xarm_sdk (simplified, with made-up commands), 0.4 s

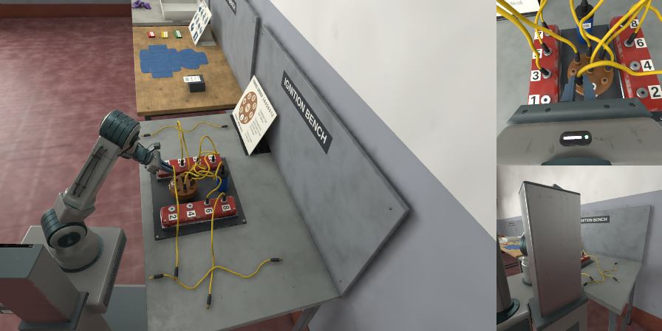R 475 -270 167, 17 -69 -70, -97 -24 -1, 13. Base. Camera -518 -511 1210, 70 -8 -71, -3 -100 9
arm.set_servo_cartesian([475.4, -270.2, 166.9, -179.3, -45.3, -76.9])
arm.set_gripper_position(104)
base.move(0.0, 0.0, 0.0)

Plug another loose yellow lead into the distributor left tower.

arm.set_servo_cartesian([501.2, -307.3, 152.7, -179.3, -48.4, -75.9])
arm.set_gripper_position(0)
base.move(0.0, -0.1, 0.0)
